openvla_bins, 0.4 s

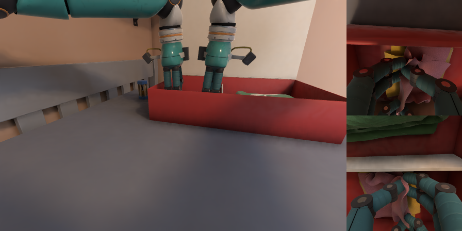R 100 -44 422, -6 87 48, -29 45 -84, 0, tips 0 -6 143, 12 6 145, -12 7 145. L 13 -54 450, 12 89 44, 27 -46 85, 0, tips 0 4 142, 12 -5 145, -12 -6 145. Base. Head 8 22. Camera 964, 0 -93 -37

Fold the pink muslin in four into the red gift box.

126 133 123 122 127 130 0 128 128 128 128 128 128 128 128 128 126 133 123 122 127 129 1 128 128 128 128 128 128 128 128 128 128 128 128 128 128
